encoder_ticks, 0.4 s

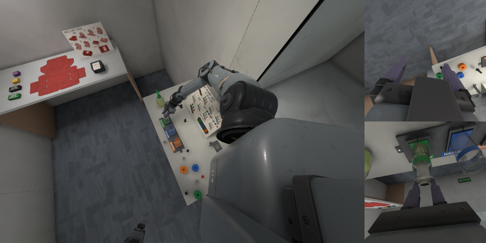R joints 17 61 -71 61 -5 22 50, 399 -494 156, 50 36 -79, -59 81 0, 30. L joints -20 2 -3 122 3 -102 1, 315 235 314, 0 0 -100, 0 -100 0, 94. Torso joints 762. Base. Head -80 66. Camera 170 -58 1072, 7 -40 -91, -98 -18 0
2244,2743,1241,2738,1986,2300,2622,30,1825,2069,2010,3438,2079,882,2060,94,762,0,0,2048,1139,2800

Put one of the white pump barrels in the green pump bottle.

2204,2706,1270,2669,2061,2388,2620,26,1825,2068,2010,3438,2079,882,2060,94,762,0,0,2048,1140,2800
